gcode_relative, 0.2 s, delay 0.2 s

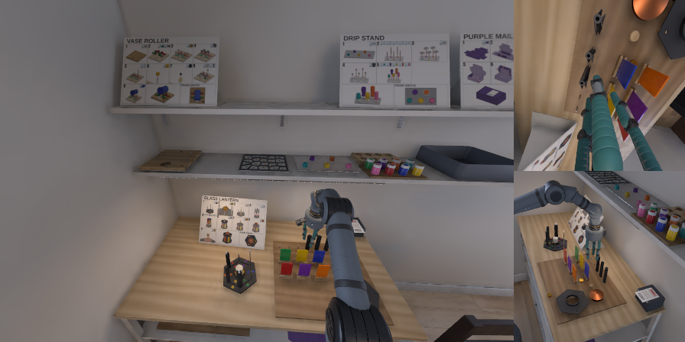R 705 -86 139, 5 0 -100, -51 -86 -2, 47. Base. Camera 31 173 918, 88 5 -47, 5 -100 0

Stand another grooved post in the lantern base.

G91 G1 X15.9 Y-1.2 Z-15.5 A-0.2 B-0.1 C0.0 S32.3
